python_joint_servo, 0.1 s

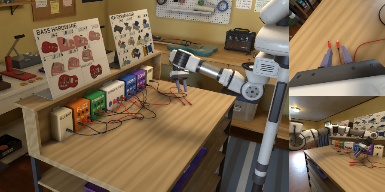R joints -10 105 107 82 57 110 156, 660 -188 932, -44 42 -79, 69 72 0, 31. Torso joints 621. Base. Camera 59 1397 1600, 44 -81 -39, -87 -49 3
arm.servo_j([-0.176, 1.839, 1.876, 1.424, 0.991, 1.928, 2.728])
arm.gripper.move(0.031)
torso.move(0.621)
base.move(0.000, 0.000, 0.000)

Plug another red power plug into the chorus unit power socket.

arm.servo_j([-0.154, 1.811, 1.901, 1.438, 1.035, 1.899, 2.762])
